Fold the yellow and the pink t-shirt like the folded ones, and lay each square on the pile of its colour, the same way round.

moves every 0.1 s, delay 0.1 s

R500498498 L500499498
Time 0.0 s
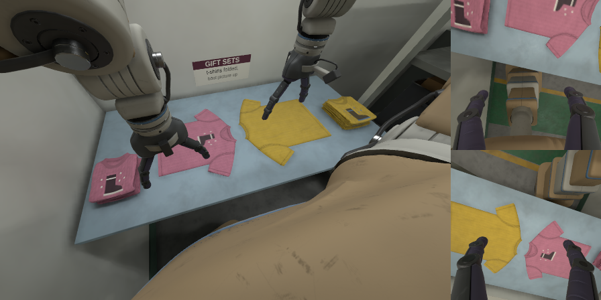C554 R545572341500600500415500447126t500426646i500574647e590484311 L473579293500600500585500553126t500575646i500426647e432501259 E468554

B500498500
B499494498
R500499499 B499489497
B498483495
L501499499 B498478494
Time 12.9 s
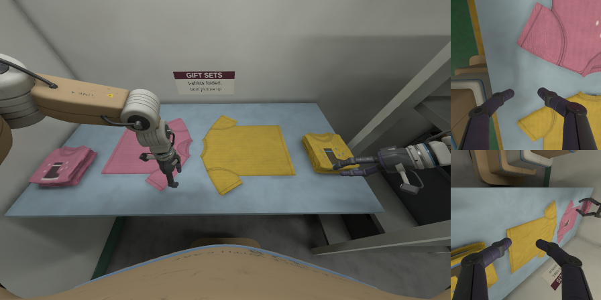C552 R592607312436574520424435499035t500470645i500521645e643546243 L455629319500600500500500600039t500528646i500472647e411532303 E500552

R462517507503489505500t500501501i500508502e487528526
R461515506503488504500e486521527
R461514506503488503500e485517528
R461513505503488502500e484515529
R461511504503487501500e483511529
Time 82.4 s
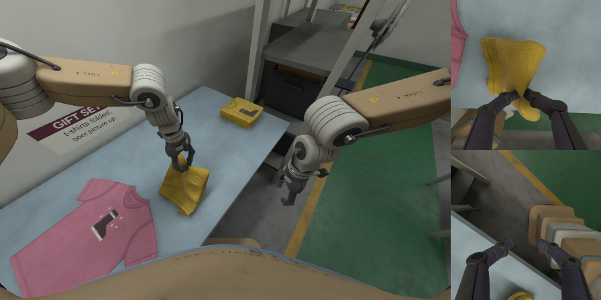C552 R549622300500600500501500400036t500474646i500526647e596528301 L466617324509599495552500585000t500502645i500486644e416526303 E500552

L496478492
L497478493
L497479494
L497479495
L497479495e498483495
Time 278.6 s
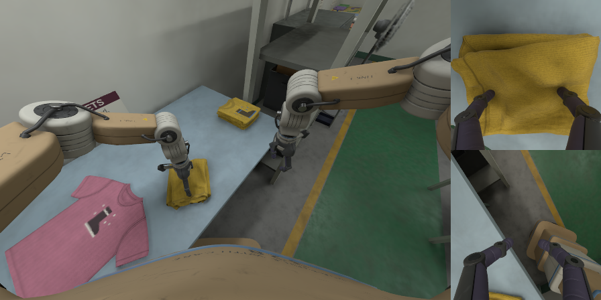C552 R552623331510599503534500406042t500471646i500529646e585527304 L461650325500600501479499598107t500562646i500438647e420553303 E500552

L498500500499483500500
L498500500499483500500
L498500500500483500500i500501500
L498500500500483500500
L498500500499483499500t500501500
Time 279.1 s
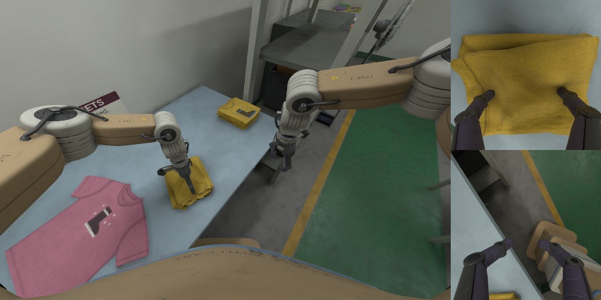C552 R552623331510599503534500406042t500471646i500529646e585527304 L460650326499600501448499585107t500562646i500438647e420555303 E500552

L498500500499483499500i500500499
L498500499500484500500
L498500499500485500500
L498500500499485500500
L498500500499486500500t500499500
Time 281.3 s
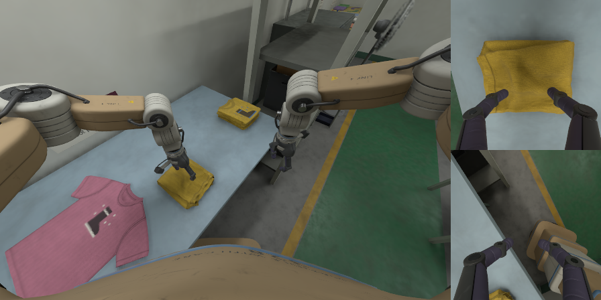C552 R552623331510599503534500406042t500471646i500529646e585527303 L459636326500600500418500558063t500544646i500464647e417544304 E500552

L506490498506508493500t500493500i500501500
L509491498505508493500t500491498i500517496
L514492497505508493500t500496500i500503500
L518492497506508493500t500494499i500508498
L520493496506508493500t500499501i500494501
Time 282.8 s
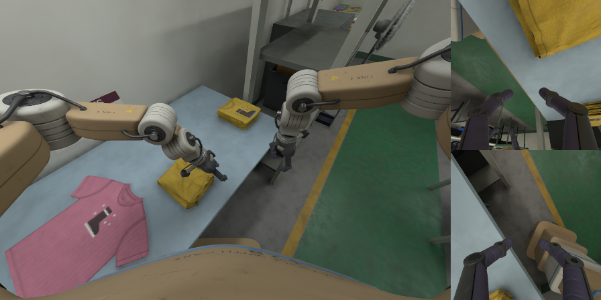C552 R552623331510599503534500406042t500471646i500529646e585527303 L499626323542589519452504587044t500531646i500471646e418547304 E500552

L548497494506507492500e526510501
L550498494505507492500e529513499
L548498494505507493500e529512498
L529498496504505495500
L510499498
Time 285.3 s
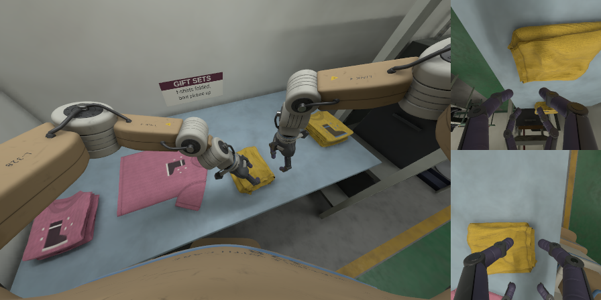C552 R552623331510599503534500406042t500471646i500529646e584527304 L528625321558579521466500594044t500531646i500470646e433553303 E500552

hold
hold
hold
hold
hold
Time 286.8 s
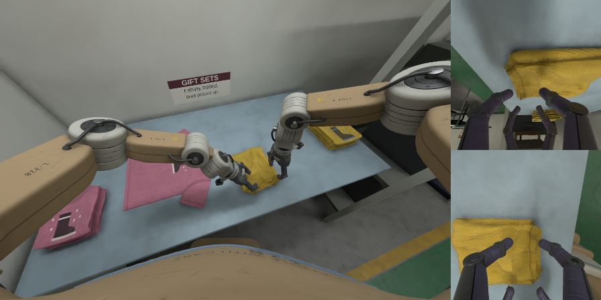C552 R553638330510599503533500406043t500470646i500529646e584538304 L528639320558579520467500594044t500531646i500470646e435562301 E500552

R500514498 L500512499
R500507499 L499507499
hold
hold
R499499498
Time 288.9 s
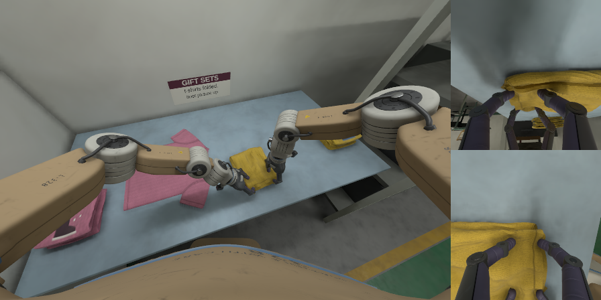C552 R553650332510599505533501405036t500475646i500527647e581547305 L528651322558578521467499594037t500527646i500473646e438570298 E500552

R499503502t500504500 L497503503i500504500
R499503502t500504501i500494500 L497503504i500504500
R499503501t500503501i500494500 L497503504i500504500
R499503501t500503501 L497503503i500505500
R499503501t500504500i500499499 L497503503t500498500i500506498
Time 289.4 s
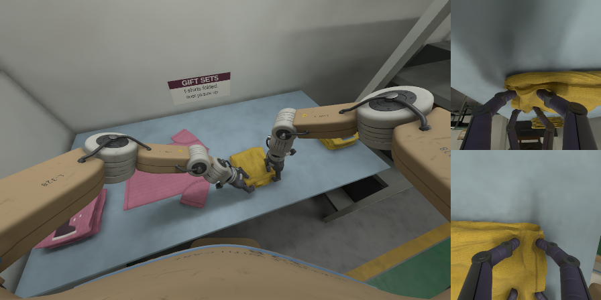C552 R552650334510599504533501405026t500482646i500524647e579547305 L527651324559578521467500595032t500526645i500477646e438569299 E500552

R499503501t500504500 L497503503t500487497i500520492
Rt500504500 L497503502t500479493i500531485
R500503499t500503501i500499500 L498502500t500478492i500531484
Rt500498501 Lt500481493i500525488
R500503498t500507497i500484495 L498502498t500481492
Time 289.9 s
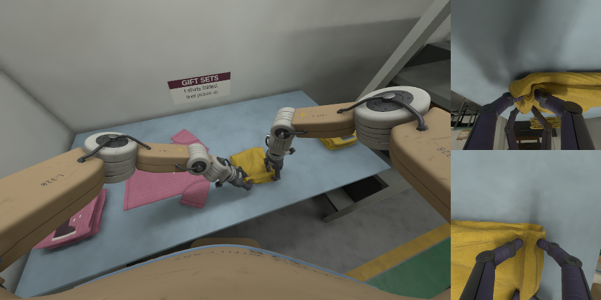C552 R552650335510599504533501406023t500488645i500527647e578547305 L527651325558579521467499594007t500517643i500493641e438569298 E500552

Rt500516492i500469488 Lt500481492i500524487
Rt500522488i500463482 Lt500480491i500525486
Rt500520490i500470486
L499502498
hold
Rt500520489i500472486
hold
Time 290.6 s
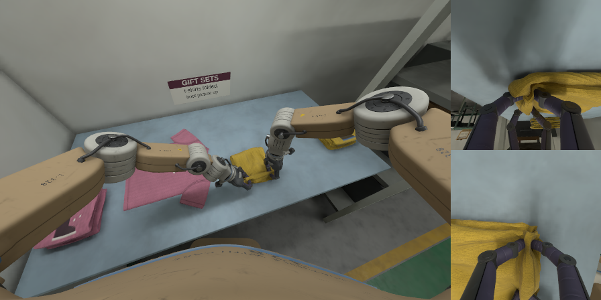C552 R551651335509599504533501406005t500492643i500514643e578547305 L527651325558579521467500594007t500516643i500493642e438569298 E500552

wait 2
R501497498499500499500 L498497499499500500500
R501491499 L498492500
R500486501498500499500 L499487501499500500500
R499483501t500520489 L498483501498500500500i500526485e498487506
R499481501 L498481501t500480491
R499480501499500500500i500471485 L498481501499500499500
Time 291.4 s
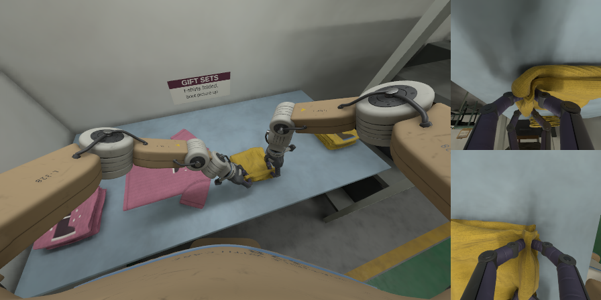C552 R551645335511599502533498406005t500493644i500514644e577543305 L526645325558579519467502594006t500516643i500493642e436564300 E500552

R499483500t500520489 L499483501499500499500
R499486501499501499500 L499486501i500526485
R500492500t500521489 L499492500
Rt500521488 L499496499i500527485
Ri500470484 L499498499
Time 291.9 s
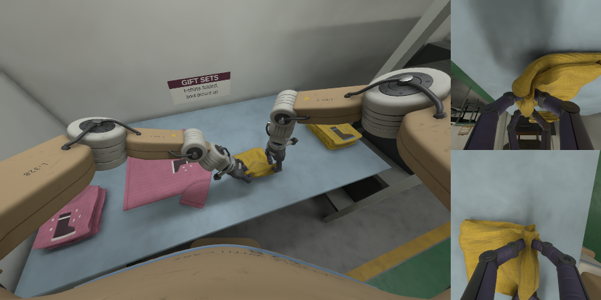C552 R551639336511599500532497405005t500493644i500514644e577540305 L526639326559579518467503594006t500515644i500493643e435561301 E500552

Rt500521488 Lt500479490
Li500527484
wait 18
R499491501499500500500 L498491502499500500500
R498483504 L497483504
R497480505499500500500 L497480505499500499500
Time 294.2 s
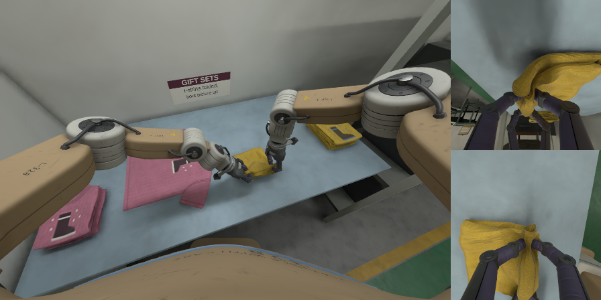C552 R551638336511599500532496405005t500493644i500515644e576539305 L526638327559579518467504594006t500515644i500493643e434560302 E500552

R498481505 L497481504
R498481504499500499500 L498480504499501500500
R499481503498500499500 L498481503498501500500
R499480502 L499480502
R499481500 L499481501499500499500
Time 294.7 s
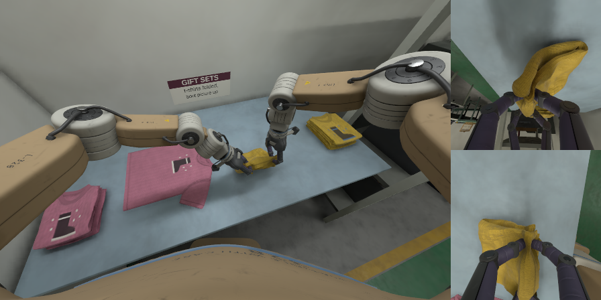C552 R550628340512599498532494406005t500493644i500515644e574533305 L525628330560579516468506594006t500515644i500493643e432554304 E500552

R500481499499500499500 L499481500499500499500
R500481498498500499500 L499481499
R500481499498500499500e491489499 L499480499498500500500
R500481499498500499500e490485498 L499481498498500500500
R500481498e491483497 L500481499498500499500
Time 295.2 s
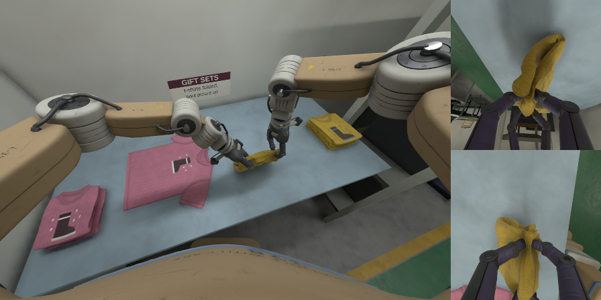C552 R550619340513599495532491406005t500493644i500515644e572528305 L524619330560579514467509594006t500515644i500493643e431549305 E500552

R500481498498500499500 L499482499
R500481498 L500481499498500499500
R500481498498500500500 L500481499
R500482497498500500500e490488497 L499482498498500500500
R500482498498500499500 L499482498
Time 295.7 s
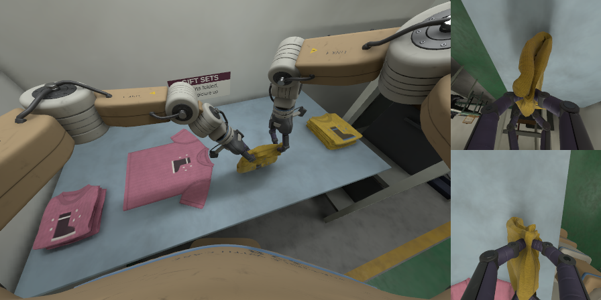C552 R550609340514599492532488406005t500494644i500515644e569520303 L525609330561578511467512594006t500515644i500493643e430544305 E500552

R501482497498500499500 L500482497498500499500
R501483496498500499500 L500482496e500488501
R501483495 L501482496498500499500
R501483494498500499500e492488495 L501483495
R502483494 L501483495499500499500
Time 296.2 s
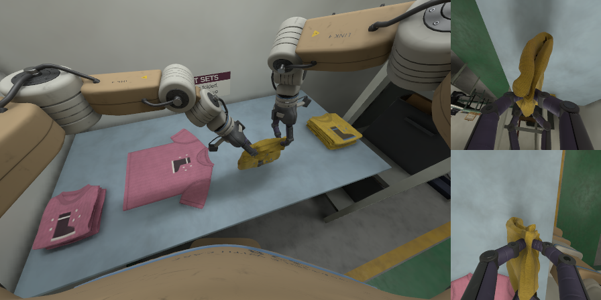C552 R550599339515598489532485407005t500494644i500515644e566512301 L525600329562578509467516593006t500515644i500493643e430536305 E500552

R502484494498500499500 L501484495499500499500t500479490
R501490495 L500490496
L500496498499501500500i500528483
L500498499
hold
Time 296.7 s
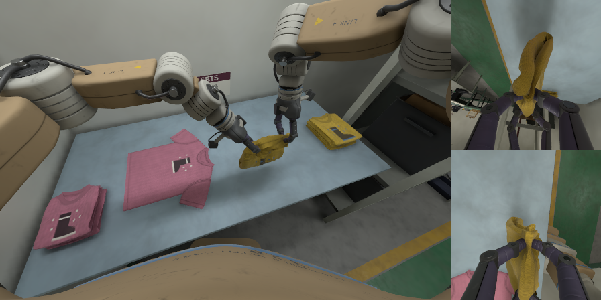C552 R551595338516598487532482407005t500494644i500515644e565510300 L525595328563577507468517593005t500515644i500493643e429535306 E500552

hold
hold
hold
R501499497
hold
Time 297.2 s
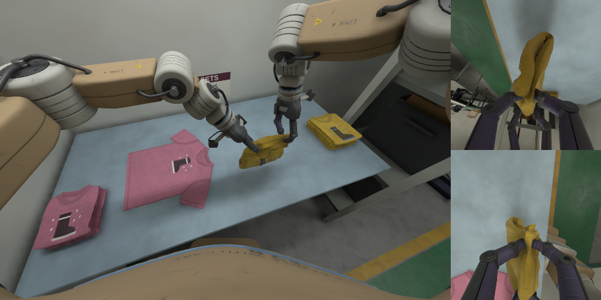C552 R550595338516598487532482407005t500494644i500515644e564510300 L525595328563577507468518593005t500515644i500493643e430535306 E500552

hold
hold
hold
hold
hold
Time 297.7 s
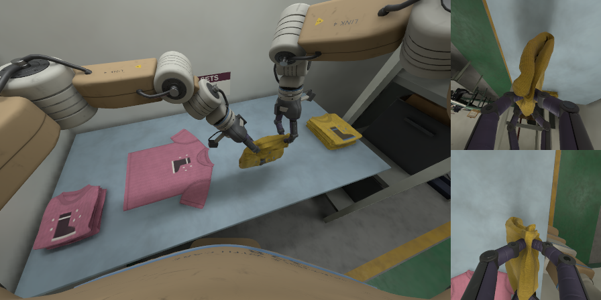C552 R551595338516598487532482407005t500494644i500515644e565509300 L525595328563577507468518593005t500515644i500493643e429535306 E500552

hold
hold
hold
hold
hold
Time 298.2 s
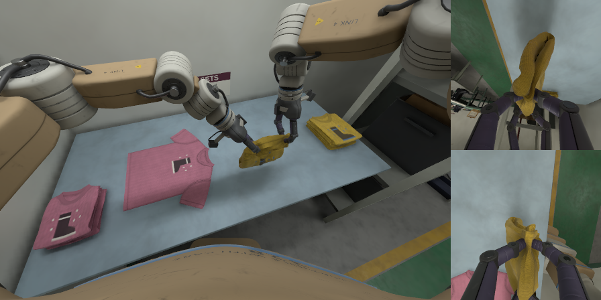C552 R551595338516598487532482407005t500494644i500515644e565509300 L525595328563577507468518593005t500515644i500493643e429535306 E500552

B501498500
B503491500
B506482500
B510473500
R504499499500500501500 B513464499
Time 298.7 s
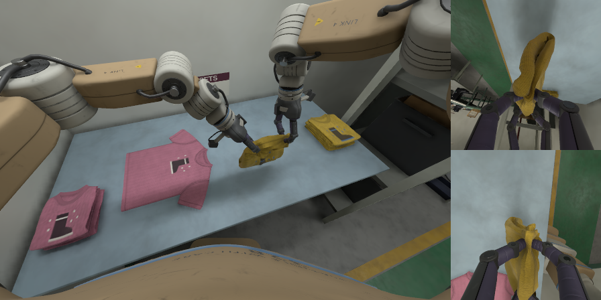C552 R551595338516598487532482407005t500494644i500515644e566510300 L526595328563577507468518593005t500515644i500493643e431535306 E500552

B516456499
B519449499
B520444499
B522439499
B523436498
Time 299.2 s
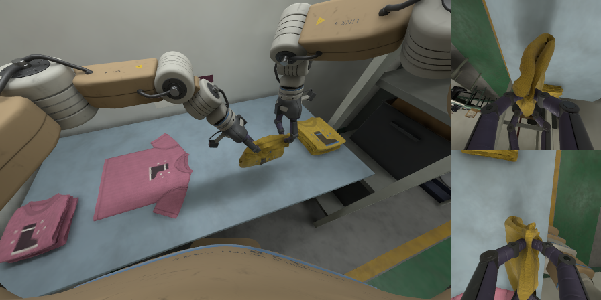C552 R551595338516598487532482407005t500494644i500515644e566509300 L526595328563577507468518593005t500515644i500493643e430535306 E500552

B524434498
B524434499
R500499497 B524434499
B522437498
B521442498
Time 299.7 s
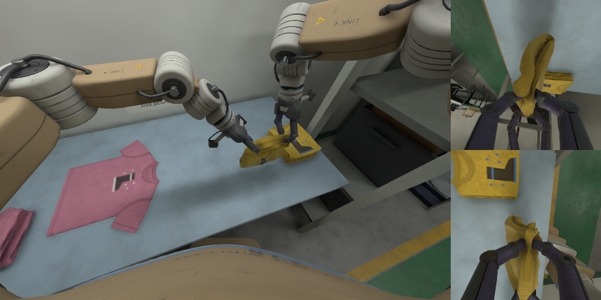C552 R551595338515598487532482407005t500494644i500515644e565509300 L525595328563577507468518593005t500515644i500493643e429535305 E500552

B520445499
B518451499
B514459499
B512467499
B509475500
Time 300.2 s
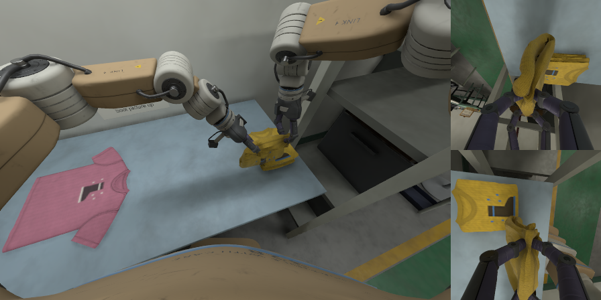C552 R550595337515598487532482407005t500494644i500515644e564509299 L525595328563578507468518593005t500515644i500493643e428535305 E500552

B506485500
B502494500
hold
hold
hold
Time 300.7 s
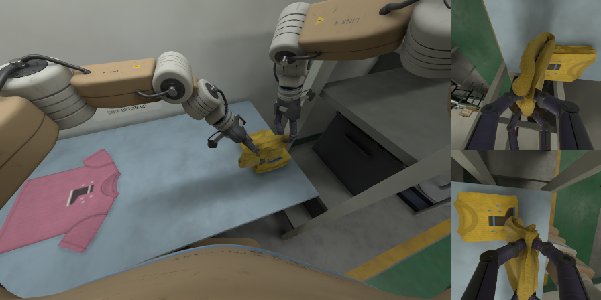C552 R550595337516598487532482407005t500494644i500515644e565509299 L525595328563577507468518593005t500515644i500493643e429535305 E500552

hold
hold
hold
hold
hold
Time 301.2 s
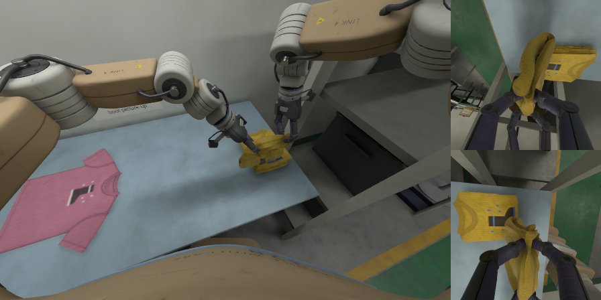C552 R551595338515598487532482407005t500494644i500515644e565509300 L525595328563577507468518593005t500515644i500493643e429535305 E500552

hold
R506499490498500499500 L505499490498500499500
R511500483497499499500e508493498 L511500482496499499500
R513501480496499499500 L513500479496499499500
R513501480495499498500 L512500480496499498500
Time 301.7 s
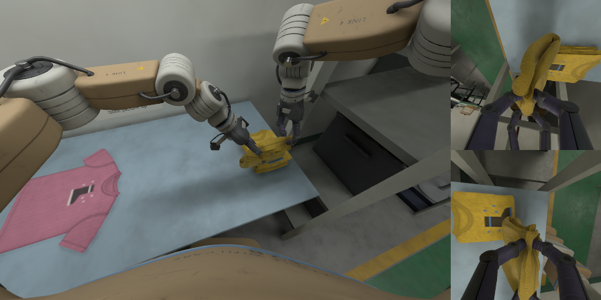C552 R553595335516597485533480408005t500494644i500515644e568508299 L528595324564577505468521592005t500515644i500493643e431536305 E500552

R510502482495499498500i500469483 L510502482496499498500
R508502485495499498500 L508503485496499498500t500479490
R506503487496499498500 L506503487495499498500
R505504488496499498500 L504502488495499499500
R503506490496500499500 L503505489496500499500
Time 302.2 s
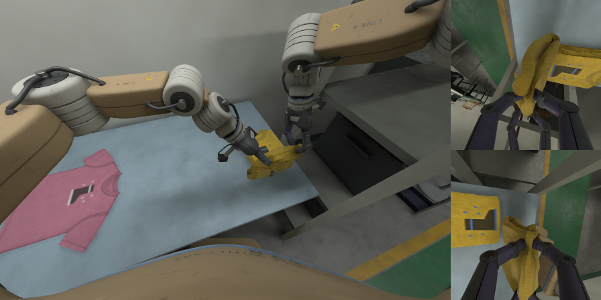C552 R558597327520595478534472410005t500494644i500515644e571507299 L533597316566575500467529590005t500515644i500493644e433539306 E500552

R502507491496500499500 L502508491497500499500
R502510492497500499500 L501511493497500499500t500479490
R502513493497500498500 L501513494497500499500
R501517495497500498500 L501516495497500498500
R500516497497500499500 L500516497
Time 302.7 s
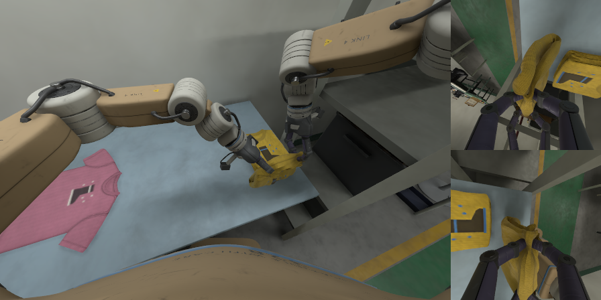C552 R560603322523593471533464413005t500494644i500515645e570512301 L535603312567574495467536587005t500514644i500492644e434546305 E500552

R500510497 L499510498499500499500
hold
hold
hold
R500498499
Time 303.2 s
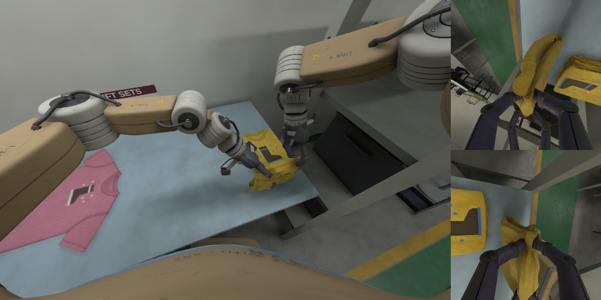C552 R560607322523592469533462413005t500494644i500515645e569515302 L535607311568573494468537587005t500514644i500492644e434549305 E500552

hold
hold
B501499500
B507492499
B516482498
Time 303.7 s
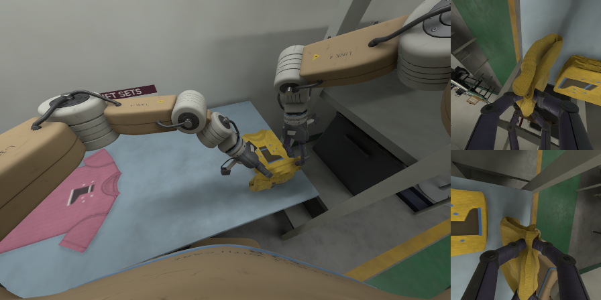C552 R560607322523592469533463413005t500494644i500515645e569515302 L535607312568573494468537587005t500514644i500492644e434549305 E500552

B523473497
B526470496
B524473496
B515483497
hold
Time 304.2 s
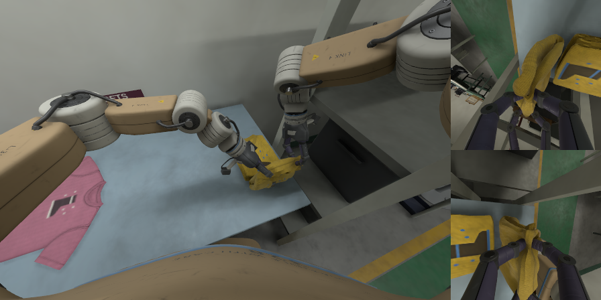C552 R560608322522592469533462413005t500494644i500515645e568515301 L535608311568573494467538587005t500514644i500492644e433548304 E500552

hold
hold
hold
hold
hold
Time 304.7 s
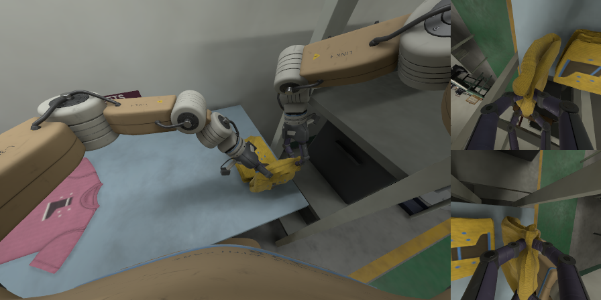C552 R560607322523592469533463413005t500494644i500515645e570515302 L535607312568573494468537587005t500514644i500492644e434549305 E500552

hold
Li500529482
hold
hold
hold
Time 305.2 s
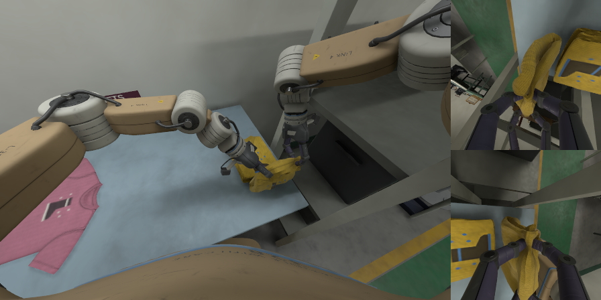C552 R560607322523592469533463413005t500494644i500515645e569515302 L535607311568573494468537587005t500514644i500492644e434548305 E500552

hold
hold
hold
hold
hold
